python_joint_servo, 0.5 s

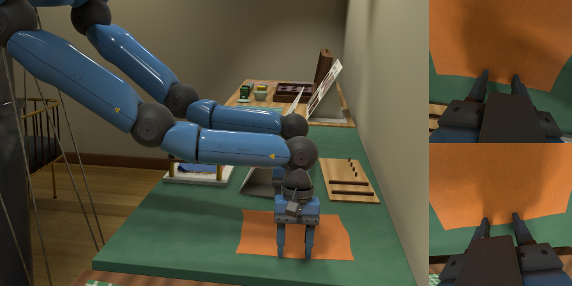R joints -5 49 39 -1 -88 -90, 689 -163 813, 0 -1 -100, 100 8 0, 50. L joints -14 47 42 0 -90 -72, 669 73 815, -1 0 -100, -100 -8 1, 50. Torso joints 635. Base. Camera 685 -1232 1338, -16 95 -26, 99 17 2
right.servo_j([-0.090, 0.851, 0.674, -0.010, -1.528, -1.562])
right.gripper.move(0.050)
left.servo_j([-0.239, 0.824, 0.730, -0.003, -1.562, -1.254])
left.gripper.move(0.050)
torso.move(0.635)
base.move(0.000, 0.000, 0.000)

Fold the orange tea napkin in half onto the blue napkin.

right.servo_j([-0.091, 0.858, 0.646, -0.010, -1.510, -1.562])
left.servo_j([-0.239, 0.831, 0.706, -0.003, -1.545, -1.254])
